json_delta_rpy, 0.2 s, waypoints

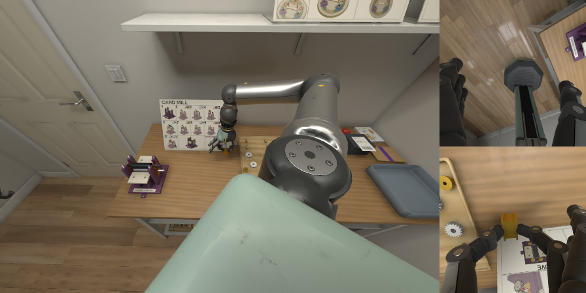R 381 -497 107, 4 1 -100, 84 53 4, 15, tips 0 -21 144, 23 79 145, 0 12 146, -23 87 142. L 595 191 372, 0 0 -100, 0 -100 0, 126, tips 0 76 145, 23 -74 147, 0 -74 147, -23 -74 147. Base. Head -54 48. Camera 101 -66 701, 39 -54 -75, -81 -59 0

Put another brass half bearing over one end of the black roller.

{"right": {"position": {"x": 37.9, "y": 46.5, "z": 15.2}, "rotation": {"roll": 0.1, "pitch": 0.1, "yaw": 0.5}, "grip": 0.00, "thumb": {"thumb_x": 0.0, "thumb_y": 16.8, "thumb_z": -6.2}, "index": {"index_x": 0.0, "index_y": 0.2, "index_z": 0.0}, "middle": {"middle_x": 0.0, "middle_y": -25.1, "middle_z": -13.0}, "ring": {"ring_x": 0.0, "ring_y": 2.6, "ring_z": -1.6}}, "left": {"position": {"x": -0.2, "y": 0.3, "z": 0.0}, "rotation": {"roll": -0.1, "pitch": 0.0, "yaw": 0.0}}, "base": {"forward": -0.1, "left": 0.0, "turn_left": 0.0}}
